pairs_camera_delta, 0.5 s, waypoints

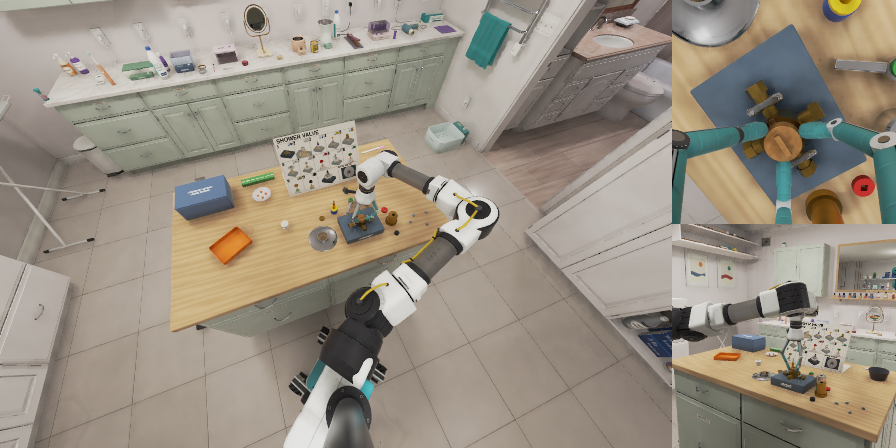R 118 -31 1038, 0 52 85, 66 -64 39, 35, tips 0 -25 199, 20 12 199, -21 12 200. Base. Head -59 58. Camera 1838, 0 -52 -85

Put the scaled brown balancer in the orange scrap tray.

position x=-17 y=-21 z=-42 rotation rx=-0.1 ry=+0.4 rz=+0.6 grip=-18 thumb thumb_x=+0 thumb_y=+13 thumb_z=-4 index index_x=-15 index_y=-9 index_z=-5 middle middle_x=+17 middle_y=-10 middle_z=-5 | base forward=+0 left=+0 turn_left=+0.0
